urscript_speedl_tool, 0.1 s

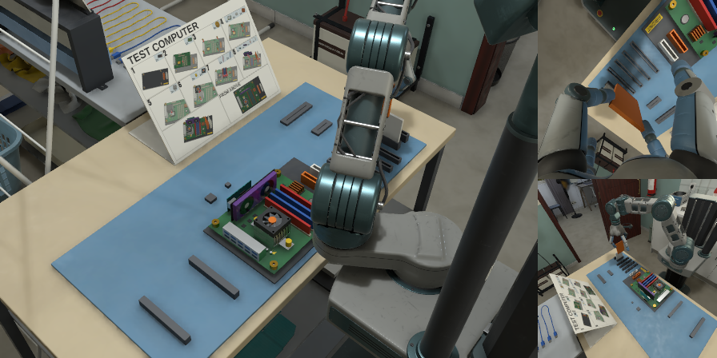R 272 836 1130, 0 100 0, -75 0 67, 63, tips 0 -40 156, 100 0 155, 0 42 157, -97 0 156. Base. Camera 1070, 0 72 70, 100 -1 0

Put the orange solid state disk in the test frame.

speedl(in_tool([0.279, 0.030, 0.002, 0.00, 0.00, 0.00]), a=5)
rq_move(178)
set_thumb([0.000, 0.000, 0.000])
set_index([0.000, 0.000, 0.000])
set_middle([0.000, 0.000, 0.000])
set_ring([0.000, 0.000, 0.000])
set_base([0.000, 0.000, 0.00])
